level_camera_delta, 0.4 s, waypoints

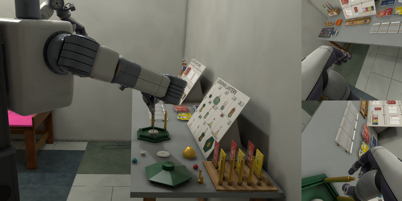R 29 428 1361, 34 94 -3, 16 -2 99, 12, tips 15 28 124, 15 65 126, 7 44 74, -10 40 66, -21 39 59. L -372 124 1497, 0 100 0, -63 0 -77, 96, tips 15 12 123, 21 -106 124, 4 -106 125, -13 -107 122, -28 -104 102. Base. Camera 528, 1 27 96, 100 -4 0

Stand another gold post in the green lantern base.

R530378506500503502499t500500500i500500500m500500500r500500500l500500500 L500500500 B500500500
